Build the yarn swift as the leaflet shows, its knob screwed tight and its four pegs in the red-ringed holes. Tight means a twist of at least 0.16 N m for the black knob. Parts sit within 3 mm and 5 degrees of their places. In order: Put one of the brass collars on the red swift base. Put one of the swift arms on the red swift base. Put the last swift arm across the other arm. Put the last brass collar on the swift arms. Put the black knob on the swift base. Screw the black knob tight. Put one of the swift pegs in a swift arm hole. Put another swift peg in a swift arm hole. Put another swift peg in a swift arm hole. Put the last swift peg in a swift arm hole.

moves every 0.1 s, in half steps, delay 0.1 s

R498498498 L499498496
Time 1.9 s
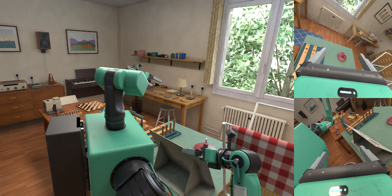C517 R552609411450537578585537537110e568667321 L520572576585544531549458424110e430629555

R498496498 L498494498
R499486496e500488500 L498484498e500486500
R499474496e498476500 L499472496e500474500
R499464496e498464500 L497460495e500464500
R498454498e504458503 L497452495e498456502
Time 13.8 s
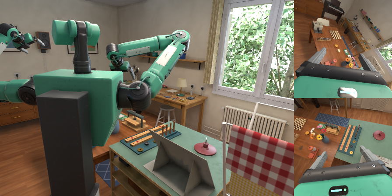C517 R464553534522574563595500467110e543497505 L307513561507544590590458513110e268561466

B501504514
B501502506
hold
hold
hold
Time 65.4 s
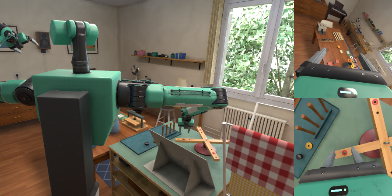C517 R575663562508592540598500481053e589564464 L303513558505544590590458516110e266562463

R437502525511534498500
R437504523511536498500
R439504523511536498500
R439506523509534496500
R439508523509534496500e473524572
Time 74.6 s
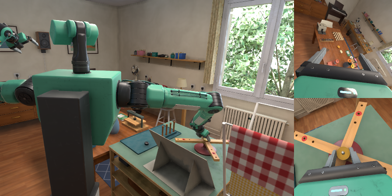C517 R624675556557577529545501411043e587572470 L304513558505544590590458516110e266562463

hold
hold
R498502498500500500513
hold
hold
hold
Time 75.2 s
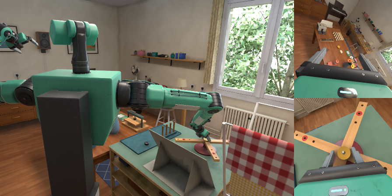C517 R624675556557577529545501411056e587572470 L303513558505544590590458516110e266562463

R497500493500500502500
R484486487500498502500
R465470479500496502500
R434468470497486506500
R409476461494476511496
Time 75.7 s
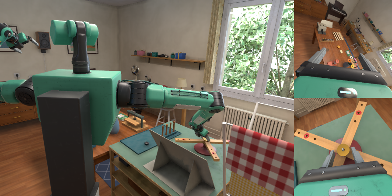C517 R618671553555578530548500412056e588569463 L304513558504544590590459516110e266562463

R398488455492472513500
R394498454492470513500
R396504457490466512500
R398506457488466512500
R397508461488466512500
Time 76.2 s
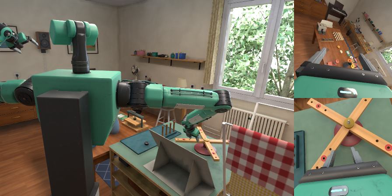C517 R590670542536586536571500430052e590564452 L303513558505544590590458516110e266561462

R398510467488466512500
R401510476486466510500
R403508486486466510500
R405506499484466507500e498512536
R405508507484466507500e495514552
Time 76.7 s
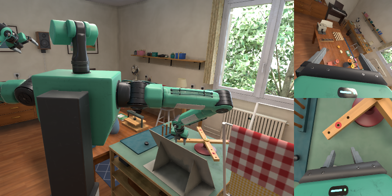C517 R562672536516593533590500456052e590566455 L303513558505544590590458516110e266561463

R409508518485468505500e493514562
R412506527485468505500
R412506537483466503500
R414506547484466501500
R416508558484468501500
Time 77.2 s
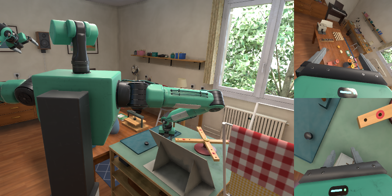C517 R537675544503598521599499487052e585572476 L303513558504544590590458516110e266562463

R420508563484468501500
R419510565484466499500e446520610
R422514563486468499500e438516609
R428520558486472498500
R440524550489474496500
